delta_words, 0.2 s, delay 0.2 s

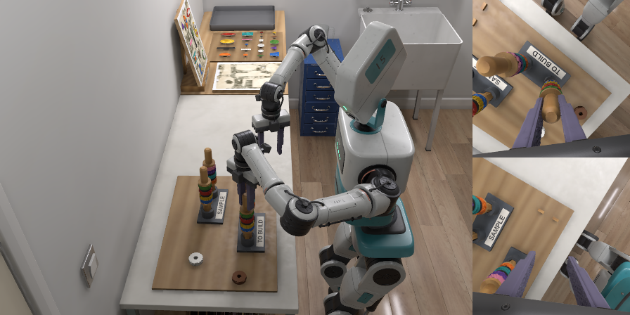R 86 1098 1415, 0 100 0, 95 0 30, 59. L -8 1121 1169, 0 100 0, 69 0 -72, 27. Base. Camera 1335, -2 62 78, 100 4 0

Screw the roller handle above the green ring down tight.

R right 0 L right 0 cw 50 close 27 B500500500
